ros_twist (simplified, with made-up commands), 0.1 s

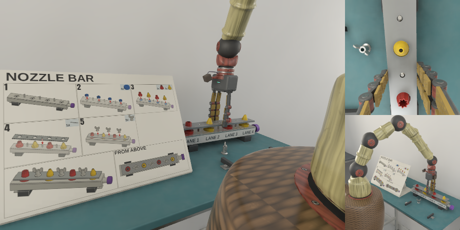R 578 -202 97, 0 0 -100, 100 9 0, 51. Base. Camera 0 247 289, 89 -37 -25, -37 -93 6

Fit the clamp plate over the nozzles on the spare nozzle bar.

twist: {linear: {x: -0.001, y: 0.000, z: -0.024}, angular: {x: 0.00, y: 0.00, z: 0.00}}
gripper: {position: 0.040}
cmd_vel: {linear: {x: 0.000, y: 0.000}, angular: {z: 0.00}}
